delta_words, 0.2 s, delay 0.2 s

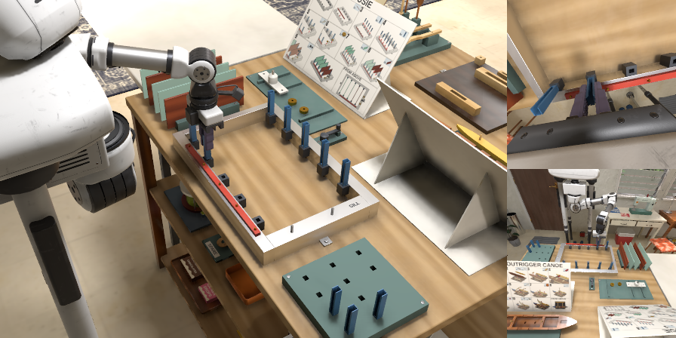R -120 897 1147, 0 100 0, 49 0 -87, 13. Base. Camera 992, 0 65 76, 100 0 0

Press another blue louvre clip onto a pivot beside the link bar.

R right 0 open 11 B500500500
